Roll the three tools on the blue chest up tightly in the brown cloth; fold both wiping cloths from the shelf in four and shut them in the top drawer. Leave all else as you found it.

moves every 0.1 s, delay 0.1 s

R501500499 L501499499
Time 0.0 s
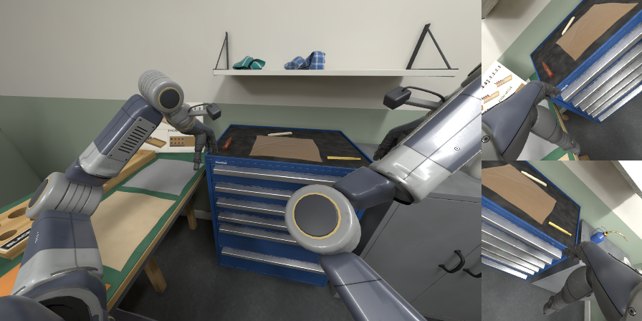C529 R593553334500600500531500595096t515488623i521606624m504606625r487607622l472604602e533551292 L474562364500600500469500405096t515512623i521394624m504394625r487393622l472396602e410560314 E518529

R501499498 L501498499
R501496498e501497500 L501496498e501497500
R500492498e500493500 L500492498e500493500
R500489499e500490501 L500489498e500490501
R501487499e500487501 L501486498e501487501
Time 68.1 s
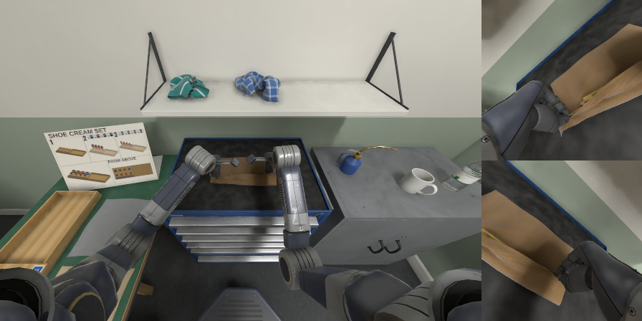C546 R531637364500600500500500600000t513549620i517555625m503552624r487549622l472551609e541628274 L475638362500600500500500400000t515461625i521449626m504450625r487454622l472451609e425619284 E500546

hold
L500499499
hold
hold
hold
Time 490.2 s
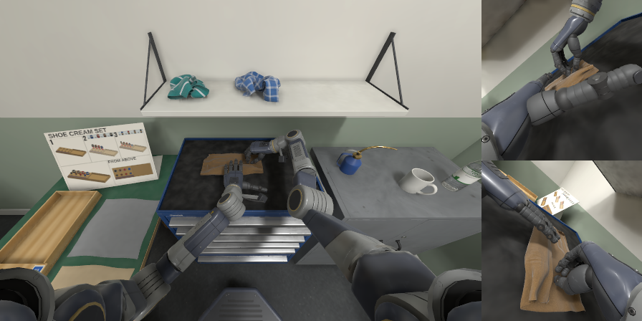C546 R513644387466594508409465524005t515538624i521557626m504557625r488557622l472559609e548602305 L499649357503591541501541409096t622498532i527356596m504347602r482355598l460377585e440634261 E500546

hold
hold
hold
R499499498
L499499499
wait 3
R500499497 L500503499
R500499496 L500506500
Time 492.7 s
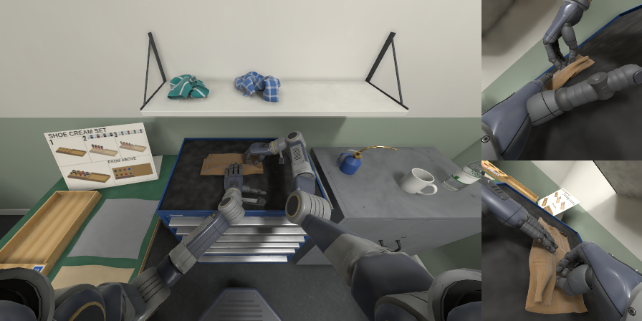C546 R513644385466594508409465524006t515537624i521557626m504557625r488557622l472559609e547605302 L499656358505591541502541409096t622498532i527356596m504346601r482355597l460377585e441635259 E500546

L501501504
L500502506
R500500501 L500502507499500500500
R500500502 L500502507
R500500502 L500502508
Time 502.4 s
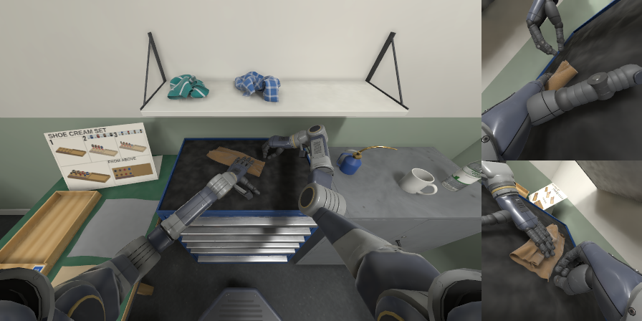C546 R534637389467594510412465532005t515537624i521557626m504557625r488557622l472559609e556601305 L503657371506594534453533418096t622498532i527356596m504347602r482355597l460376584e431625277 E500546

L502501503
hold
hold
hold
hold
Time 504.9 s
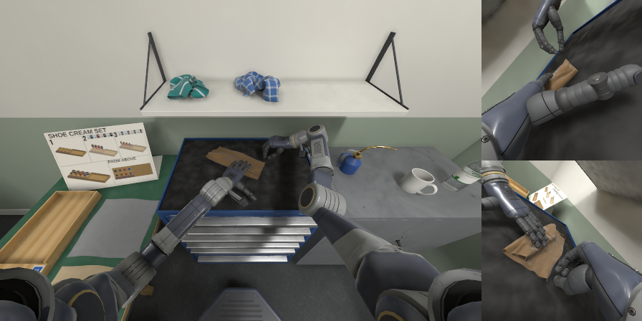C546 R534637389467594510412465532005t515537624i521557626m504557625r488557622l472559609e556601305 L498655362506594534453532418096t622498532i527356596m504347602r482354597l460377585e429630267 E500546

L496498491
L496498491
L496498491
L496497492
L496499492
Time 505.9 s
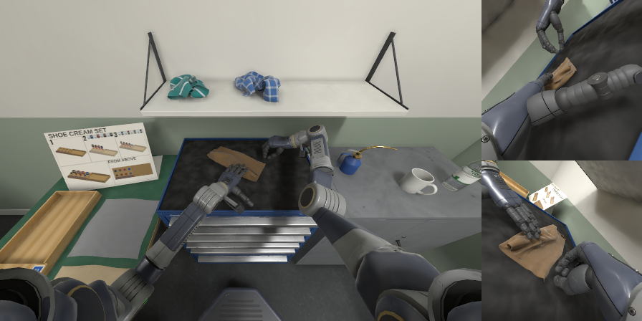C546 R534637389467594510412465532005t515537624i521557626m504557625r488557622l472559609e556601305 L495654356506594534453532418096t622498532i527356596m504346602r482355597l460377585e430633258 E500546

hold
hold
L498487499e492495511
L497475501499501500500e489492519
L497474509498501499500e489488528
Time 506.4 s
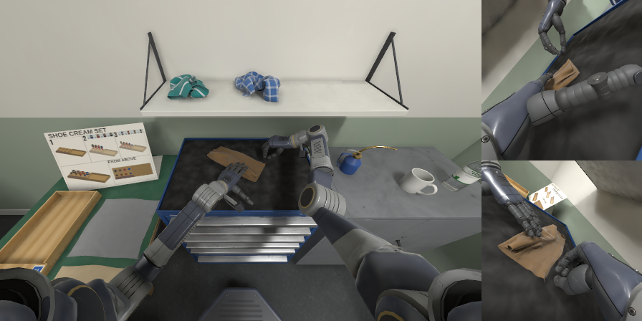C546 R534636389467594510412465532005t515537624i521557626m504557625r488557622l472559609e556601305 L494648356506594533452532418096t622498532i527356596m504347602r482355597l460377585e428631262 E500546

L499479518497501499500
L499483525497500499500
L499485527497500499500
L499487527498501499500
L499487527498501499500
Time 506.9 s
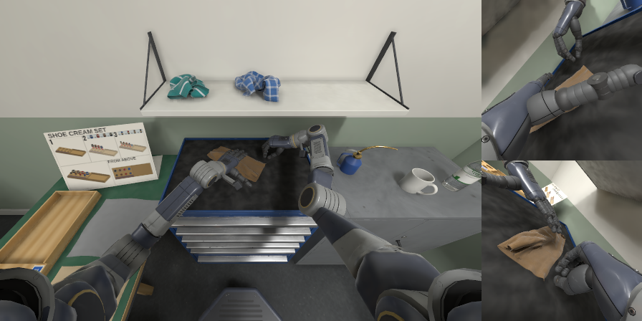C546 R534636389467594510412466532005t515537624i521557626m504557625r488557622l472559609e556601305 L493639369508596528452528417096t622498532i527356596m504347602r482355597l460377585e424621280 E500546

L497487527497501499500
L495487527495502501500
L492488527494502502500
L491489525494502502500e502471527
L494493515
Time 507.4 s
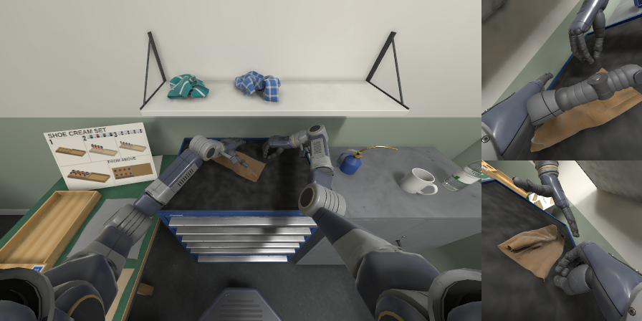C546 R534636389467594510412466532005t515537624i521557626m504557625r488557622l472559609e556601305 L490633384506598517448518416096t622498532i527356596m504347602r482355597l460377585e424607296 E500546

L498497503499501500500
hold
L500499498
Lt500501500i500501501
Lt497506515i499505506m500502502
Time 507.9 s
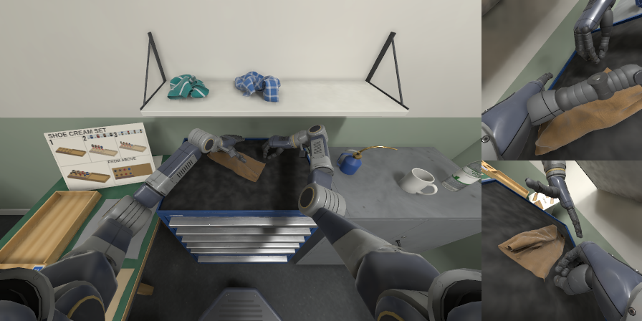C546 R534637389467594510412465532005t515537624i521557626m504557625r488557622l472559609e556601305 L490632386507598516448517417096t622498532i527356596m504347602r482355597l460377585e424606297 E500546

Lt481516546i497513514m500512511r501506506l501501502
Lt455521567i495527523m500527519r502515513l503504505
Lt427515568i495528520m500539519r504527520l507511511
Lt412500547i497519512m499531512r504530517l509512512
Li499513507l508513511
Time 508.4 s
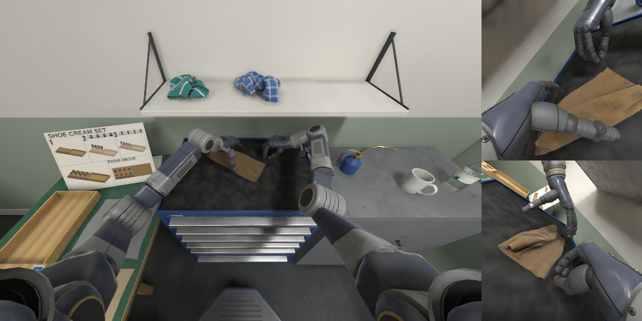C546 R534636389467594510412465532005t515537624i521557626m504557625r488557622l472559609e556601305 L490633386507598516448517417096t550519616i522386621m504385624r486381617l466386595e424606297 E500546

Lm500509501r501512504l506509507
Lt489497501
Lt496498500i500503501r500504501l502504502
L504501495499499501500t498497501m500503500
L508503492498499502500m500502500
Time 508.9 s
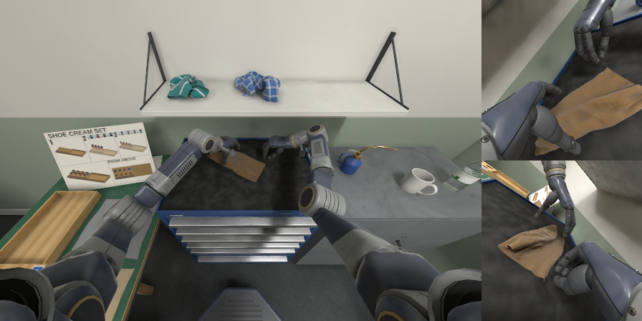C546 R534637389467594510412466532005t515537624i521557626m504557625r488557622l472559609e557601305 L491633385506599516448516416096t515512623i521395624m504394625r487394621l472397603e425606297 E500546

L510504491497500502500l500501501
L509505492497500502500
L508507493497499503500l500500501
L506509494496499503500l500499500
L504511496496500502500
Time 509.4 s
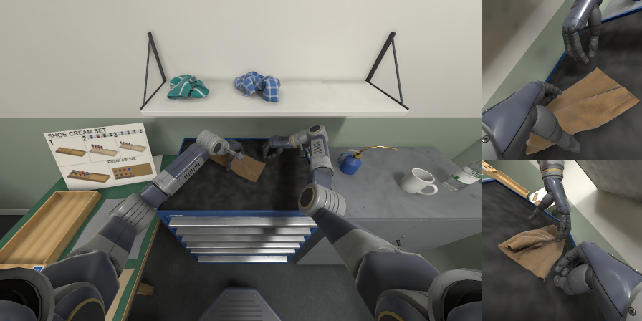C546 R534637389467594510412465532005t515537624i521557626m504557625r488557622l472559609e556601305 L495637381501600509448508415096t515510624i521396624m504396625r487395622l472398604e428605299 E500546

L502512498496500502500
L500513499497500502500
L500511499497500502500
L500507499
hold
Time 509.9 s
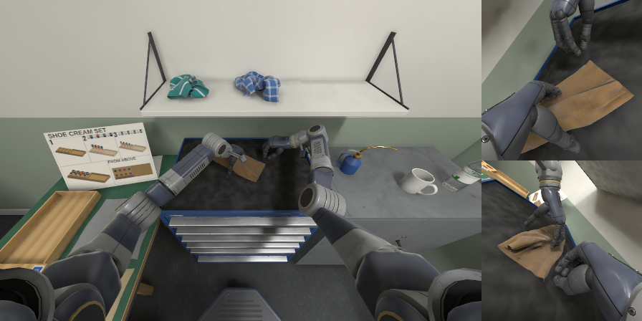C546 R534637389467594510412465532005t515537624i521557626m504557625r488557622l472559609e556601305 L495643381498600503448501414096t515510624i521396624m504396625r487395622l472397603e431605300 E500546

hold
hold
L499499497t500493501i500512501m500509500r500509500l500505503
L498499496t500489501i500515501m500513500r500512500l500507504
L497499496t500487500i500513500m500513500r500512500
L497499496t500490500i500511500m500512500r500512500l500509504
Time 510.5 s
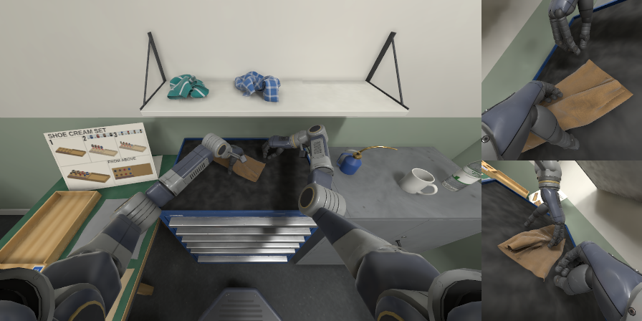C546 R534637389467594510412465532005t515537624i521557626m504557625r488557622l472559609e556601305 L495643380498600503448502414080t515502625i521409626m504406625r487405622l472402606e430606299 E500546

L498499496t500490500i500505500m500512500r500512500l500510503
L499500495t500494500i500505500m500505500r500510500l500511502
L498500495t500495500i500505500m500505500r500505500
L498499496t500497500i500504500m500503500r500502500l500504500
L498499496t500496500
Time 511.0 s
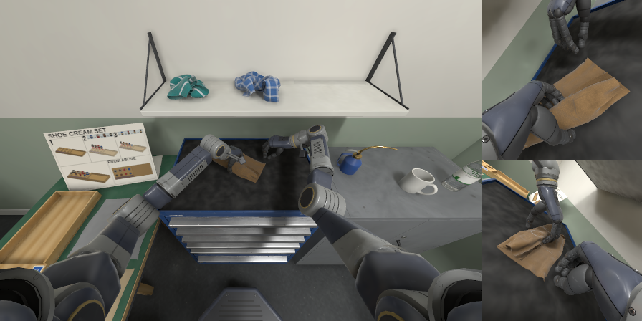C546 R534637389467594510412465532005t515537624i521557626m504557625r488557622l472559609e556601305 L494643378498600503448502414058t515490625i521418625m504417625r487418622l472416609e429607298 E500546

L498499496t500499500m500501500r500505500l500505500
L497500496t500494500i500504500m500502500r500506500l500506500
L497500495t500499500i500501500m500501500r500503500l500503500
L498499495t500493500i500504500m500502500r500504500l500502500
L499499496t499501500i500499500m499500500r500496500l500495500
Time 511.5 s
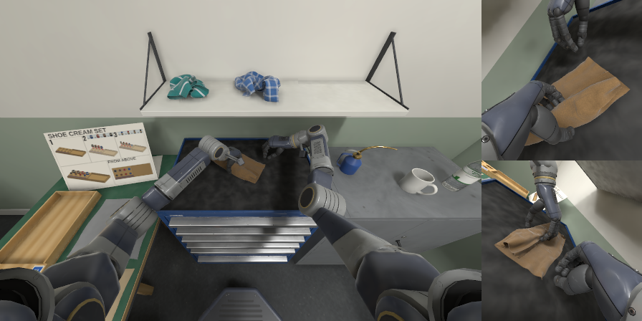C546 R534637389467594510412465532005t515537624i521557626m504557625r488557622l472559609e556601305 L493643377498600503448502414050t516486625i521421625m504419625r487423622l472422609e428608297 E500546

L499500497i500498500r500495500
Lr500494500
Lt500502500r500499500
Lm501500500
Li500501500m501501500
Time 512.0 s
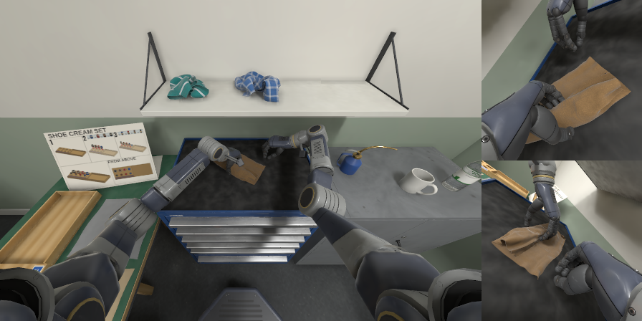C546 R534637389467594510412465532005t515537624i521557626m504557625r488557622l472559609e556601305 L493643376498600503448501414052t515486625i521419625m503419625r487418622l472417609e427608296 E500546

hold
hold
hold
hold
hold
hold
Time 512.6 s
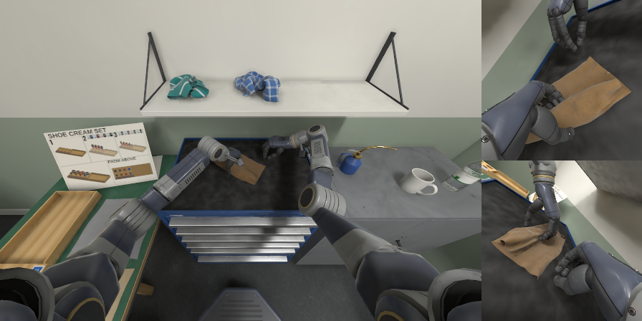C546 R534637389467594510412465532005t515537624i521557626m504557625r488557622l472559609e556601305 L493643376498600503448502414052t515487625i521420625m504420625r487419622l472417609e427608296 E500546

hold
hold
Lt500498500i500503500m500503500r500503500l501502500
L499499498t500489500i500511500m500511500r500511500l501511500
L499499497t500496500i500502500m500501500r500506500l500506500
Lt500492498i500504499m500502499r500506500l500506500
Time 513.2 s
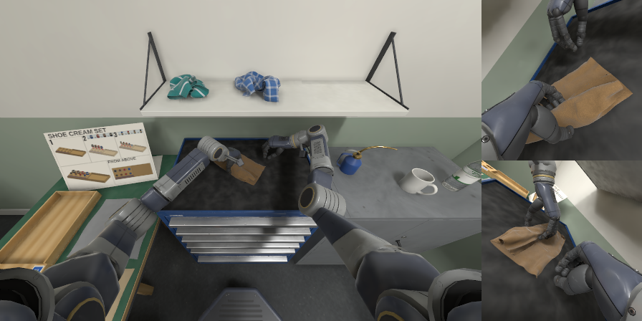C546 R534637389467594510412465532005t515537624i521557626m504557625r488557622l472559609e556601305 L492643376498600503448502414042t515482625i521425626m504425626r487426622l473425609e427608296 E500546

Lt501486498i500507499m500504499r500504500l500504500
L499500498t501487498
L499500497
Lr500503500
Lt501489498i499508499l500501500
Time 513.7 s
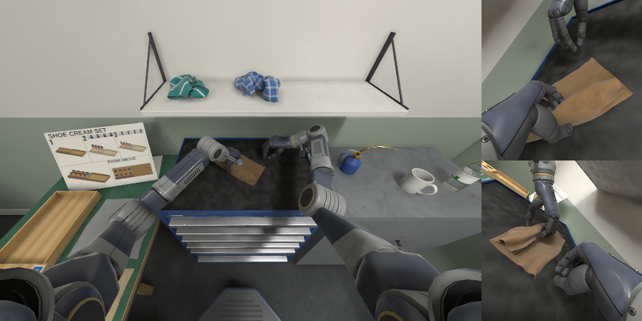C546 R534637389467594510412465532005t515537624i521557626m504557625r488557622l472559609e556601305 L492642376498600504448502414039t514479624i521425626m504425625r487430622l473429609e427608296 E500546

L499502497
Lm500505499l500501500
Lt502489498r500501500l500501500
hold
hold
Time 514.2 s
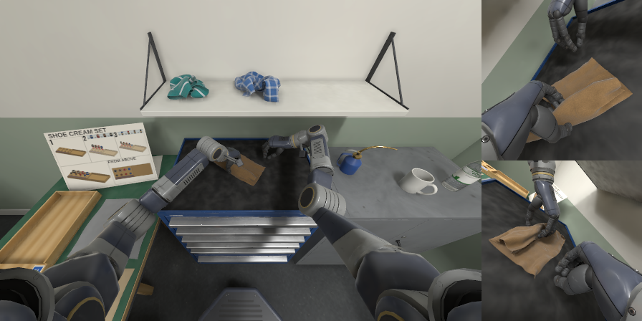C546 R534637389467594510412465532005t515537624i521557626m504557625r488557622l472559609e556601305 L492642375498600504448502414037t514478624i521425626m504426625r487432622l472430609e427609296 E500546

hold
hold
Li500509499
Li500504499r501503499l500501500
Lt501497500i500501500l500502500
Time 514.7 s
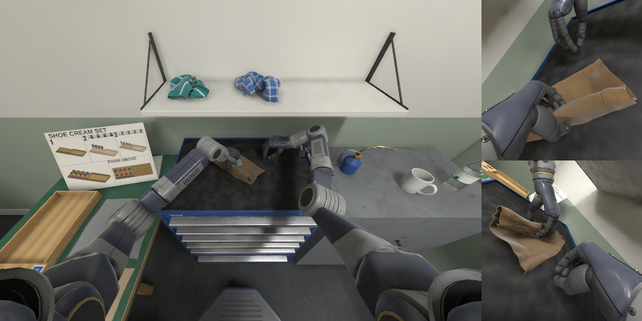C546 R534636389467594510412465532005t515537624i521557626m504557625r488557622l472559609e557601305 L492642375498600504448502414028t515473623i521431625m504428625r487432622l472430609e427609296 E500546

R500500499 Lm500503500
hold
Li500502500l500501500
Lt501495499m500504499
Lt501494499i500503499l500501500
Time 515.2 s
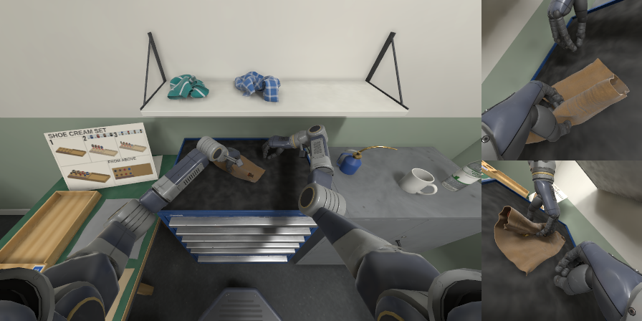C546 R534637389467594510412465532005t515537624i521557626m504557625r488557622l472559609e556601305 L492642375498600503448502414029t515474623i521432625m504428625r488433621l472432609e427609296 E500546

Lt501492499i500504499m500505500
Lm500505500
Lt501493499l500501500
Lt500497499l500502500
Lt500499500r499500500
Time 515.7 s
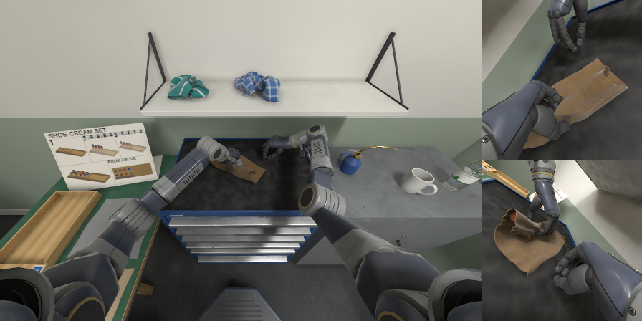C546 R534637389467594510412465532005t515537624i521557626m504557625r488557622l472559609e556601305 L492642375498600503448502414021t515469623i521435624m504431625r488433621l472434609e427609296 E500546

Lt500501501i500500501l500502500
Lt500502501i500499501
hold
Li500501500m500501500r501500500l500502500
hold
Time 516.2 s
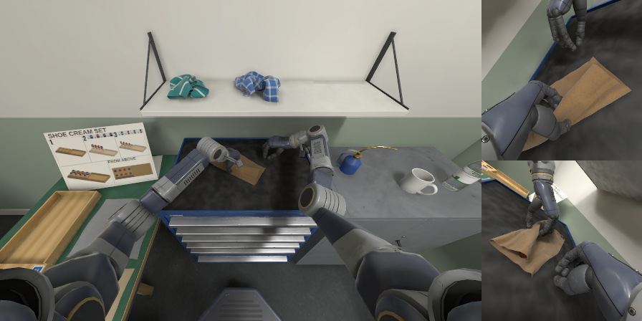C546 R534637389467594510412465532005t515537624i521557626m504557625r488557622l472559609e556601305 L492643375498600503448501414023t515472624i521434625m504433625r487432621l472436609e427609296 E500546

Li500501500
hold
Lr500499500
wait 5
Lt500501500i500500499r500499500l500499500
L500499499t500505501i500496500m500496501r500496500l500494500
L500498500t500510500i500490500m500490500r500491500l500488501
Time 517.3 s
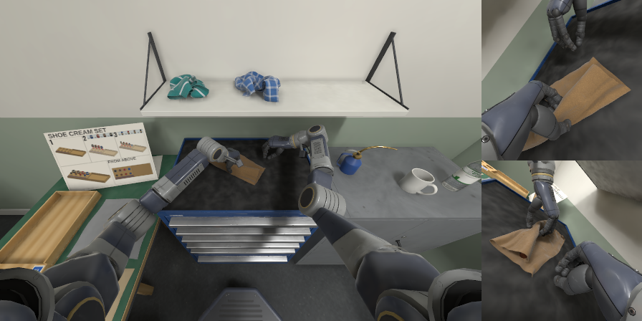C546 R534637389467594510412465532005t515537624i521557626m504557625r488557622l472559609e556601305 L492643375498600503448501414023t515472624i521434625m504434625r488431621l472437609e427609296 E500546

Lt500513500i500488500m500488500r500490500l501486500
L500498499i500491500m500491500l501487499
L501498499
L501499500
hold
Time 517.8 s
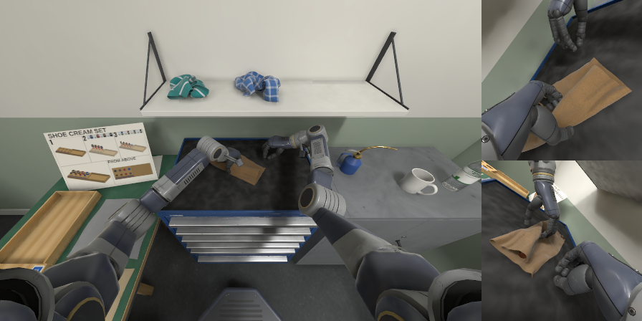C546 R534637389467594510412465532005t515537624i521557626m504557625r488557622l472559609e556601305 L492642375498600503448501414049t515485624i521421625m504421625r488421621l473419609e427608296 E500546

hold
L500499499
hold
hold
hold
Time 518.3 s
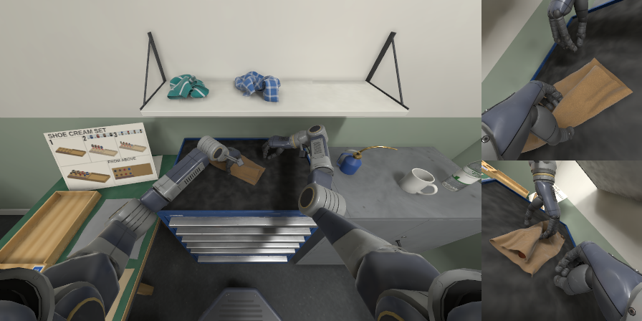C546 R534637389467594510412465532005t515537624i521557626m504557625r488557622l472559609e556601305 L492643376498600503448501414050t515486624i521421625m504421625r488420621l473419609e427608296 E500546

hold
hold
hold
hold
hold
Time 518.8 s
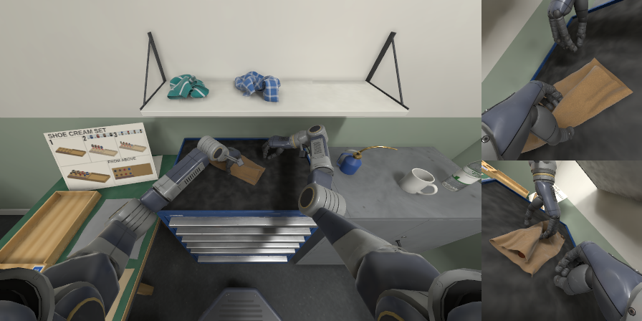C546 R534637389467594510412465532005t515537624i521557626m504557625r488557622l472559609e556601305 L492643376498600503448501414050t515486624i521421625m504421625r488420621l473419609e427608296 E500546

hold
hold
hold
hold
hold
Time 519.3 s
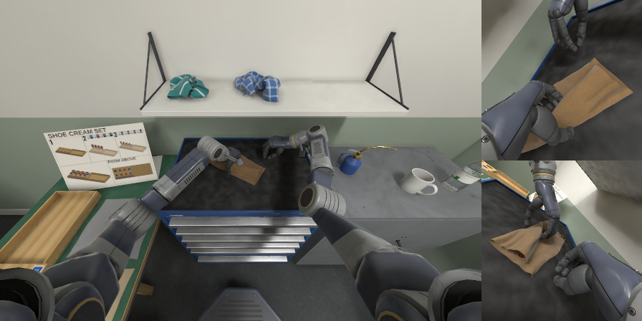C546 R534637389467594510412465532005t515537624i521557626m504557625r488557622l472559609e556601305 L492643376498600503448501414050t515486624i521421625m504421625r488420621l473419609e427608296 E500546

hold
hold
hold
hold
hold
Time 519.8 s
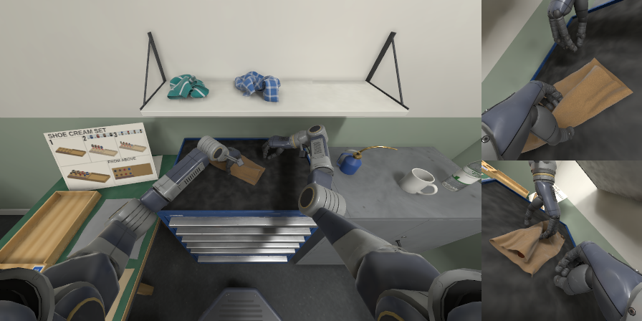C546 R534637389467594510412465532005t515537624i521557626m504557625r488557622l472559609e556601305 L492643376498600503448501414050t515486624i521421625m504421625r488420621l473419609e427608296 E500546

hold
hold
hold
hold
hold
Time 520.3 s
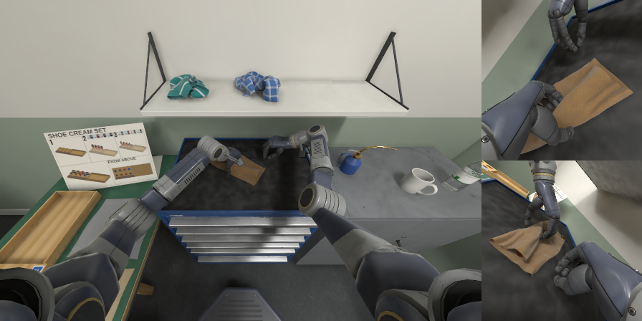C546 R534637389467594510412465532005t515537624i521557626m504557625r488557622l472559609e556601305 L492643376498600503448501414050t515486624i521421625m504421625r488420621l473419609e427608296 E500546

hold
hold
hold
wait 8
R500498497t500499500r500501500l500501500 Lm500499500l500499500
R500495492501500502500t500491500i500509499m500509500r500509500l500509500 L500499500t500508500i500491500m500492500r500492500l500494501
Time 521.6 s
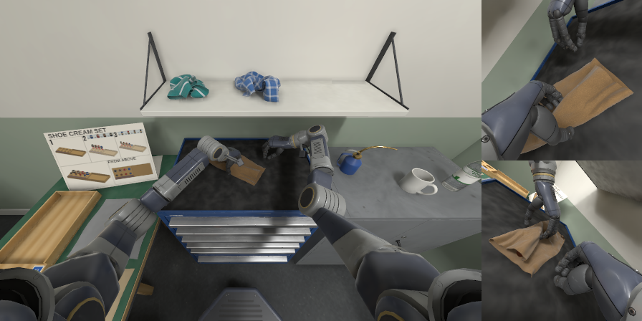C546 R534636389467594510412465532005t515537625i521557626m504557625r488557622l472559609e556602305 L492643376498600503448501414050t515486624i521421625m504421625r488420621l473418609e427608296 E500546

R499491486501501504500t500483500i500516500m500513500r500513500l500513501 L501499501i500489500m500492500
R499490482502501505500t500476500i500519500m500518500r500524500l500522501 L502499501i500493500
R499492482503500505500t500479500i500521500m500519500r500519500l499520500 L501497501l500498499e500495504
R498493483502500506500m500516501r500515500l500514499 L500489501i500501500e498492506
R498494484502500506500m500510500 L497481503501500499500i500501500
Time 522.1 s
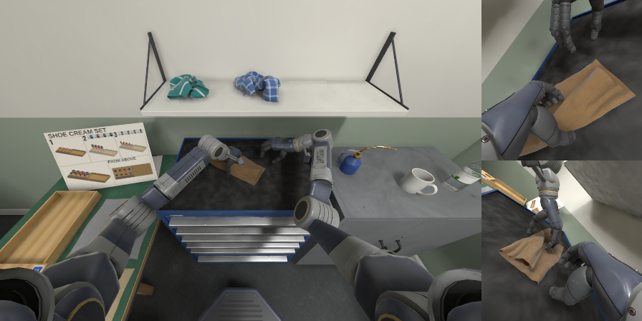C546 R533632381459590515416456531057t515511625i521583626m504581625r488583622l472585609e553611298 L493640377498600503448501414066t515494624i521412626m504413625r488413621l473413610e427606298 E500546

R498496485502500506500l501502500 L494480508504501497500
R496497486502501506500 L491483511507502496500
R495498487502501505500 L488487514508502495500
R496498489502500505500 L488491516507502495500
R496499490503500506500 L487495517507502496500
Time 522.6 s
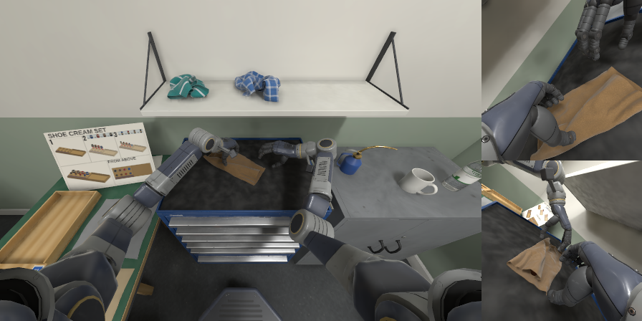C546 R531630374450584519421446530062t515509625i521585625m504586625r488586622l473588609e550617292 L488632385506599514446515417066t515494624i521412626m504413625r488413621l473414610e424606297 E500546

R496500491503500506500e493505493 L488497518506502497500
R495501493502501506500 L488498518504502497500
R494503494502501506500 L488499518503502498500
R493507494502501505500 L488500519503501498500
R491508494502500505500 L488501519503501498500
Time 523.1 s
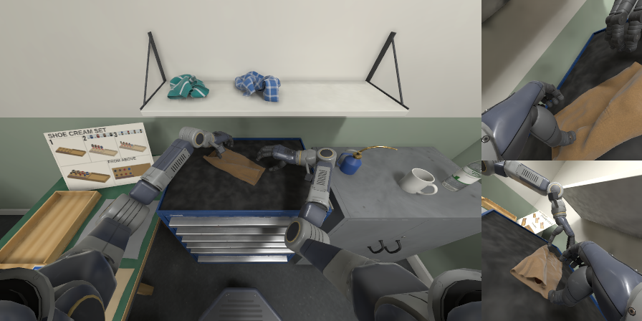C546 R528632371441577524428436529062t515509625i521585625m504586625r488586622l473587609e547621287 L482632396511597522444524420066t515494624i521412626m504413625r488413621l473414610e424604298 E500546

R490510495502500506500 L489502518503501499500
R491511496502501506500 L490502517502501499500
R494507497 L493501509501501499500
hold
L500499499
